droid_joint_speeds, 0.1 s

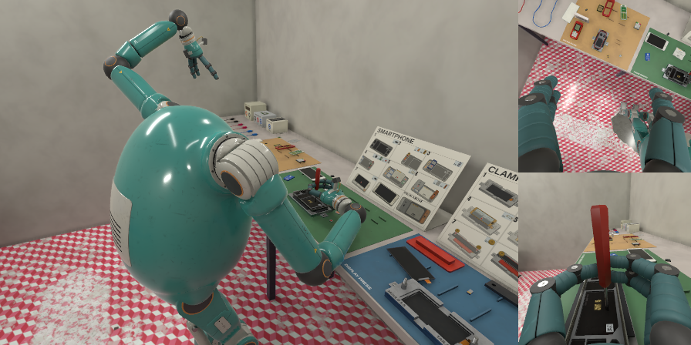R joints 30 19 -13 83 111 -58 7, 496 -10 93, 22 98 3, 98 -22 -2, 9, tips 0 -15 129, 12 12 129, -12 12 129. L joints 79 130 -35 102 -61 96 -72, 311 500 477, 42 5 -91, 14 -99 1, 126, tips 0 75 145, 12 -74 147, -12 -74 147. Torso joints 471. Base. Camera -296 -726 626, 53 74 -42, 81 -59 -2

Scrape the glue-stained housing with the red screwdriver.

[0.05, -0.07, -0.06, -0.02, -0.07, 0.08, 0.03, 1.00, 0.000, 0.000, 0.000, 0.000, 0.000, 0.000, 0.000, 0.000, 0.000, 0.00, 0.00, -0.01, 0.00, 0.00, 0.00, -0.01, 0.00, 0.000, 0.000, 0.000, 0.000, 0.000, 0.000, 0.000, 0.000, 0.000, 0.000, 0.000, 0.000, 0.00]
